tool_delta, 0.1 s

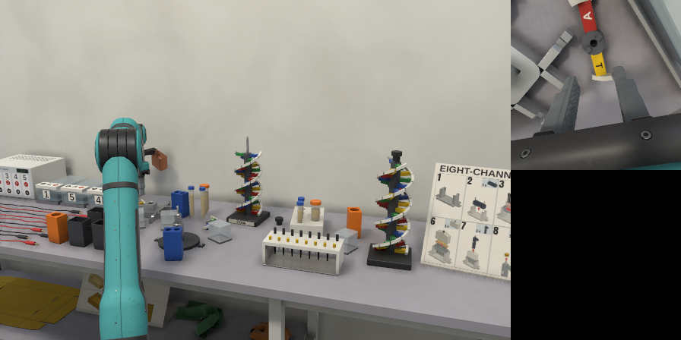R -465 527 1731, 0 100 0, -71 0 70, 37. Base. Camera 590, 0 25 97, 100 1 0

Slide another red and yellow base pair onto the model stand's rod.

R500500507 B500500500
